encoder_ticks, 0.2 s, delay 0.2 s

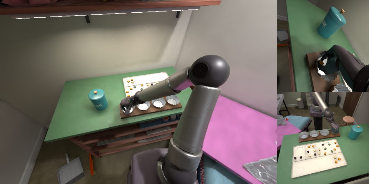R joints 19 36 46 120 -16 4 -26, 440 221 30, 0 0 -100, 55 84 0, 6, tips 15 31 124, 16 60 126, 6 44 67, -9 41 60, -21 41 54. Torso joints 647. Base. Camera 21 150 691, 67 -3 -74, -5 -100 0
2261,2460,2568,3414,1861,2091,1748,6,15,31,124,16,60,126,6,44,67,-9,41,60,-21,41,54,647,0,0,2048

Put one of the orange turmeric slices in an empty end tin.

2252,2465,2558,3414,1859,2083,1748,12,15,26,124,14,64,126,6,44,67,-10,41,59,-21,41,53,647,0,0,2048
